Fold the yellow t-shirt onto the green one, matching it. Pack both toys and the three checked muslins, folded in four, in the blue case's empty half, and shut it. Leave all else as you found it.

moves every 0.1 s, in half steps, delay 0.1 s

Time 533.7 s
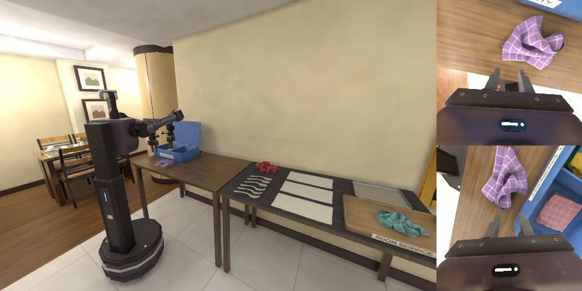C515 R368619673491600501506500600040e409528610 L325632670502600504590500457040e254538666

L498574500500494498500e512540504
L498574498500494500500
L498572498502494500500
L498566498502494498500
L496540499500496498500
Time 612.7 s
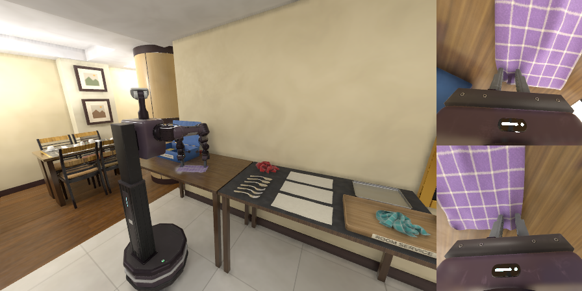C515 R460663644495600500511500599025e464556579 L401663652505600500489500401026e337550662

R498500498500500500497
hold
hold
hold
hold
R498500498500500500494 L497502495500500500495
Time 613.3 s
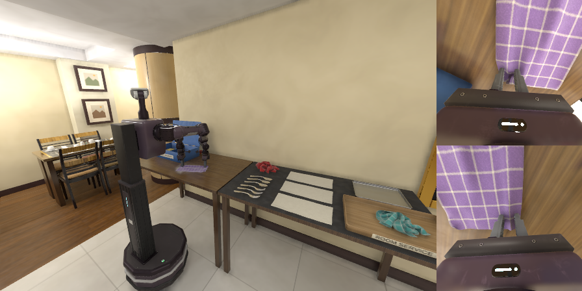C515 R460663645495600500511500599022e464556579 L401663652505600499489500401021e337550662

hold
L498502498
hold
R498500498500500500496 L498502498500500500496
hold
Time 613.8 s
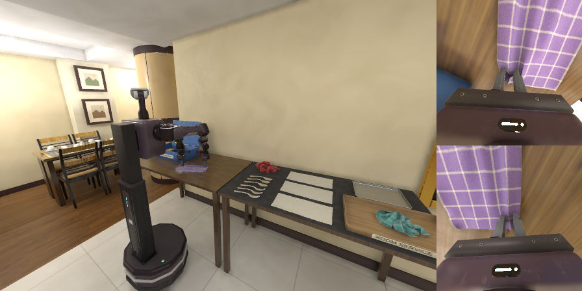C515 R460663645495600500511500599013e464556579 L401663652505600500489500401013e337550662

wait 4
R501500496500500500494 L499502496500500500493
R501500496500500500494 L499502496500500500493
R500500498500500500494 L497502495500500500493
hold
L498502498
R499502496500500500495
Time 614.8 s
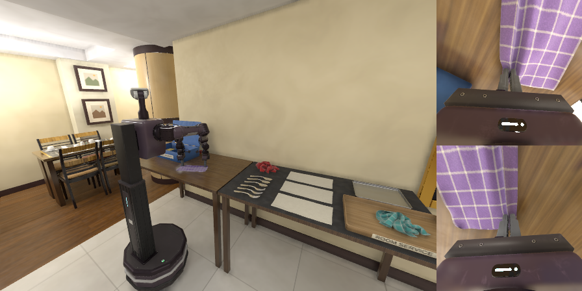C515 R460663645495600500511500599004e464556579 L401663651506600500489501401004e337550662

hold
hold
hold
hold
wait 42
R501488496 L498490498
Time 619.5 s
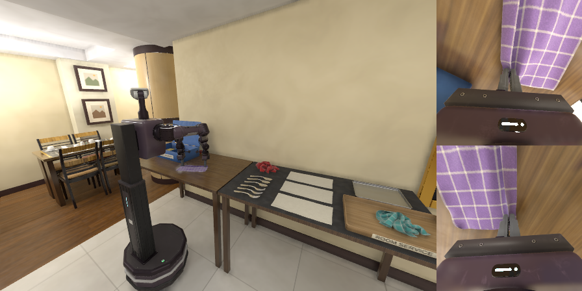C515 R460663645495600501511500599002e464556579 L401663651505600500489500401004e337550662

R501476496 L499478496
R498470498 L499470496
R499470496 L497470495
R499470496 L496470497
R498472498 L498472498
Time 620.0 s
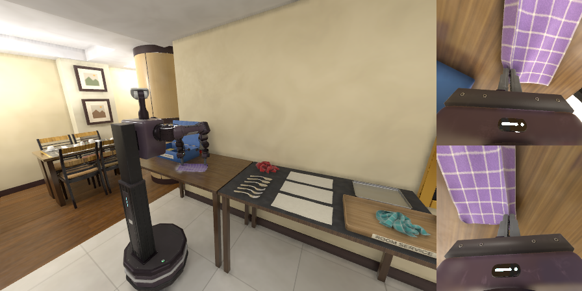C515 R460656644495600500511500599002e466551577 L401656651506600500489500401004e335547662

R498482498 L500484498
hold
L498498498
hold
hold
hold
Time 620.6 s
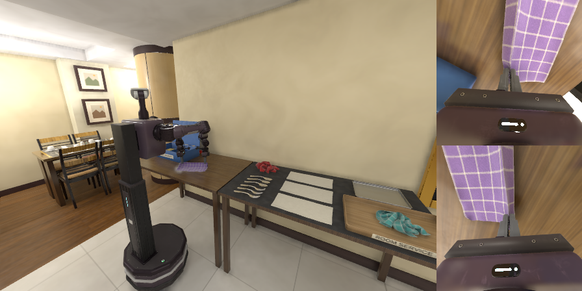C515 R460654644495600500511500599002e466550577 L401654651505600500489500401004e334546662

L498500500
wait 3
L498502500500500500505
L498504500500500500511
L498506498
L498506498500500500519
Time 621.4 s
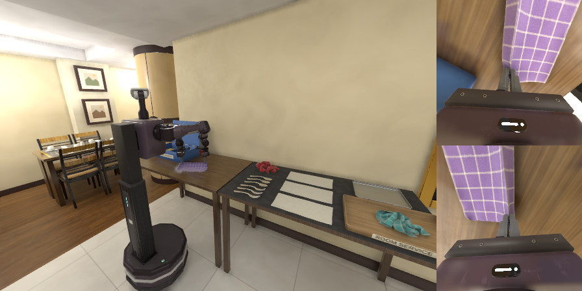C515 R460654644495600500511500599002e466550577 L401655651505600500489500401015e334546662

L498506498e506500499
L498506498500500500507
L500504498
L498504498
hold
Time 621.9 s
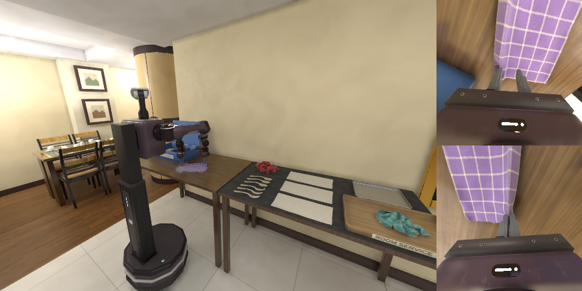C515 R460654644495600500511500599002e466550577 L401657651505600499489500401030e335547662

hold
hold
L506490501500500500506
L514482504500500500509
L523486509
L528496514500500500512
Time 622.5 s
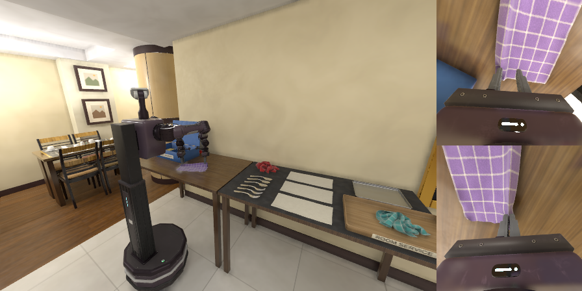C515 R460654644495600500511500599002e466550577 L403655652505600499489500401030e337546661

L530500514
L528500514
L517500508
hold
hold
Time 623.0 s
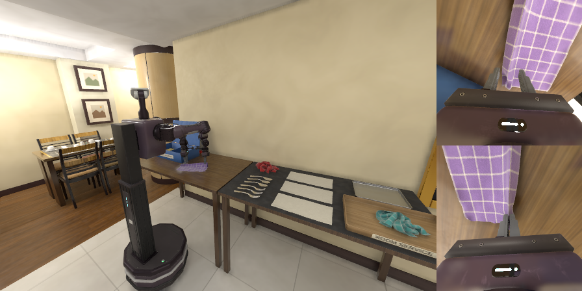C515 R460654644495600500511500599002e466550577 L410655655505600499489500401042e342547660

L498510498
L498522498
L498528498
L500526498
L500514498
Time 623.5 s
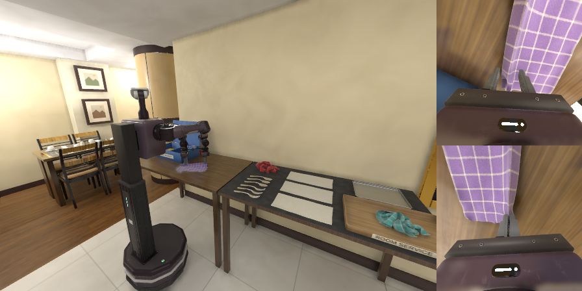C515 R460654644495600500511500599002e466550577 L410660655505600499489500401042e343551659

hold
hold
L498498498500500498491
hold
hold
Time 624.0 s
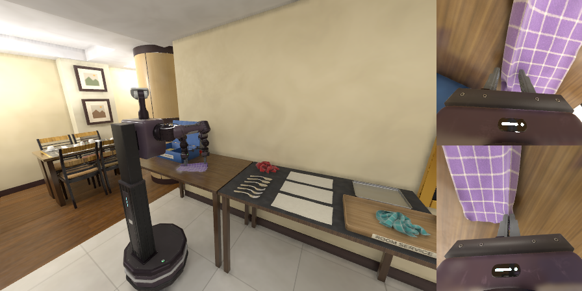C515 R460654644495600500511500599002e466550577 L410661655506600499489500401042e343551660

hold
L498498498500500500494
hold
L498498500500500500493
hold
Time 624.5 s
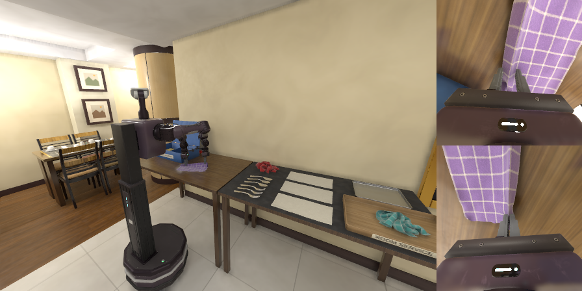C515 R460654644495600500511500599002e466550577 L410661655506600499489500401021e343551660

hold
L498500498500500500490
L498500498500500500490
L498498498500500500503
hold
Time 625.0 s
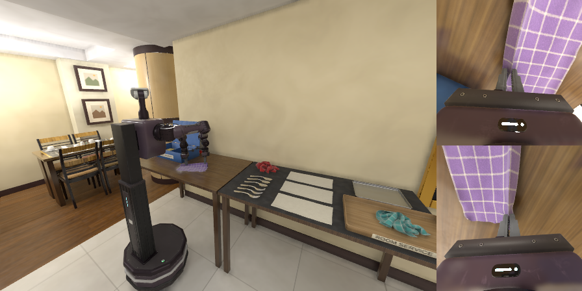C515 R460654644495600500511500599002e466550577 L410661655506600499489500401010e343551660

hold
hold
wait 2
L498500498502500500494
L498500498502500500494e510496497
L498498498500500500494
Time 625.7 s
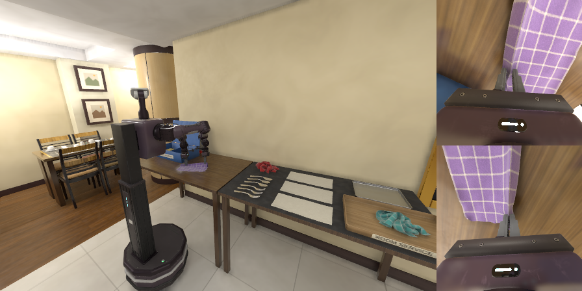C515 R460654644495600500511500599002e466550577 L410661655505600500489500401013e344551659

hold
hold
L498500500500500500495
hold
hold
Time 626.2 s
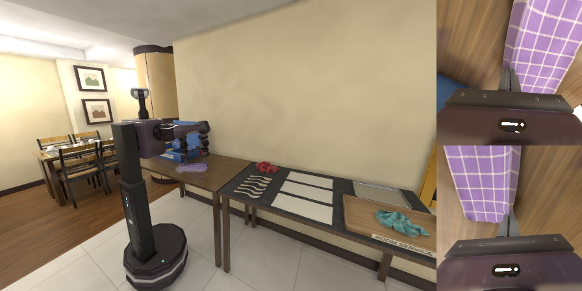C515 R460654644495600500511500599002e466550577 L410661655505600499489500401002e344550659

L498498498
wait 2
R497486504500498500500 L495472489500498500500
R495474509500494500500 L493446481500494500500
R492468513502494500500 L493436479500494500500
R492468513500494500500 L493438481500494500500
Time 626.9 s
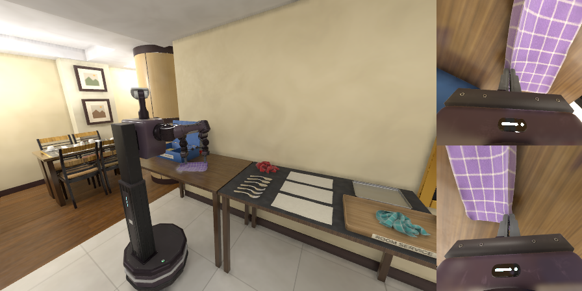C515 R459650646495600500508500600002e465548578 L409654653506600500492500400002e341545660

R497456510 L495438489
R499442508 L498438502e492464497
R499436504e494464501 L499436506e497462494
R499434504 L499434506e493466495
R499434504 L499434504e493470495
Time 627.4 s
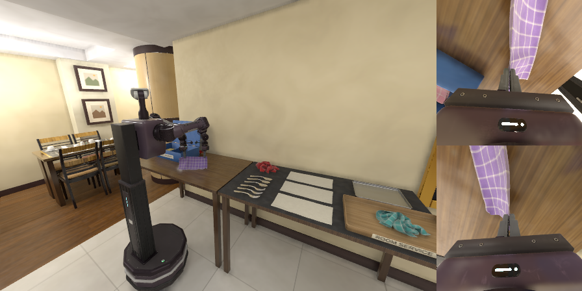C515 R459636649495600500506500600002e464539578 L409636652506600500494500400002e337535660

R497442504 L499442504e495474495
R498464502 L497464504
hold
hold
hold
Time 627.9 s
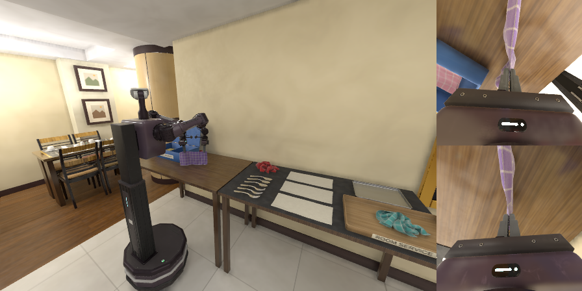C515 R459626650495600500506500600002e463535578 L409626653505600500494500400002e335531659

hold
hold
hold
hold
hold
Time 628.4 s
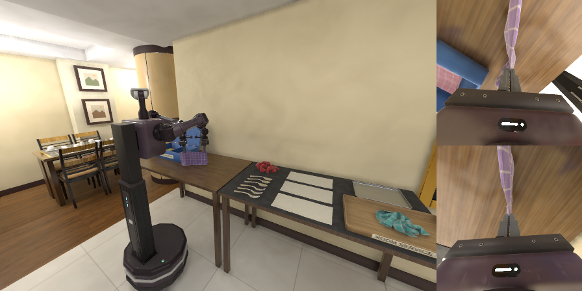C515 R459626650495600500506500600002e463535578 L409626653505600500494500400002e335531659

R498498498
hold
hold
hold
hold
